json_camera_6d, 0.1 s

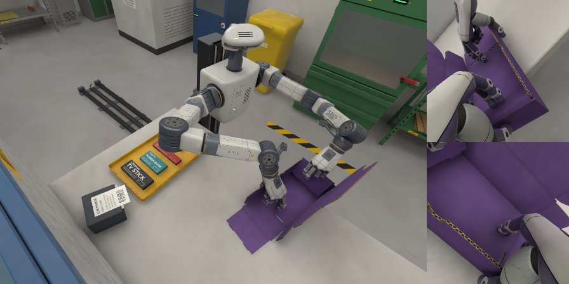R 219 209 851, -21 54 81, 67 69 -28, 78, tips 20 11 124, 23 102 126, 6 105 125, -10 40 66, -21 39 60. L 413 126 898, -5 65 76, 80 -43 42, 33, tips 16 -25 123, 23 -72 125, 6 -73 125, -10 -40 64, -21 -39 58. Base. Camera 1663, 8 -66 -74
{"right": {"position": [0.219, 0.209, 0.851], "rotation": [0.715, -0.480, 0.507, 0.665, 0.690, -0.285], "gripper": 0.078, "thumb": [0.020, 0.011, 0.124], "index": [0.023, 0.102, 0.126], "middle": [0.006, 0.105, 0.125], "ring": [-0.010, 0.040, 0.066], "little": [-0.021, 0.039, 0.060]}, "left": {"position": [0.413, 0.126, 0.898], "rotation": [-0.595, -0.627, 0.504, 0.803, -0.426, 0.418], "gripper": 0.033, "thumb": [0.016, -0.025, 0.123], "index": [0.023, -0.072, 0.125], "middle": [0.006, -0.073, 0.125], "ring": [-0.010, -0.040, 0.064], "little": [-0.021, -0.039, 0.058]}, "base": [0.000, 0.000, 0.000]}

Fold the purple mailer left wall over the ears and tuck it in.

{"right": {"position": [0.217, 0.217, 0.859], "rotation": [0.714, -0.483, 0.506, 0.657, 0.712, -0.247], "gripper": 0.077, "thumb": [0.020, 0.014, 0.124], "index": [0.024, 0.105, 0.125], "middle": [0.007, 0.109, 0.125], "ring": [-0.010, 0.040, 0.066], "little": [-0.021, 0.039, 0.060]}, "left": {"position": [0.419, 0.131, 0.903], "rotation": [-0.595, -0.628, 0.501, 0.802, -0.428, 0.416], "gripper": 0.017, "thumb": [0.015, -0.027, 0.124], "index": [0.023, -0.069, 0.125], "middle": [0.007, -0.069, 0.124], "ring": [-0.010, -0.040, 0.063], "little": [-0.021, -0.039, 0.057]}, "base": [0.000, 0.000, 0.000]}
